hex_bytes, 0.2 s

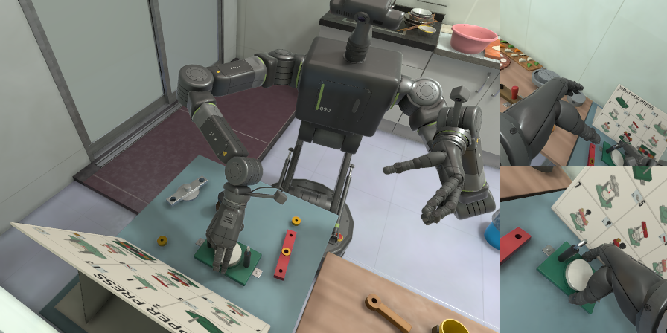R -16 704 392, -6 100 3, -31 1 -95, 85, tips 16 -2 125, 23 99 126, 7 98 125, -10 41 59, -22 41 54. L 329 420 375, -87 40 -27, -26 9 96, 96, tips 15 12 123, 21 -106 124, 4 -106 125, -13 -107 122, -28 -104 102. Camera 1515, 4 71 71, 100 -6 0

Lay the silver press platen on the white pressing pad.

7FE7FC78C8008008001357F28078028008008008017EB8038008008008007EC813800800800800800800000800800800800800800800800800800800800800800800
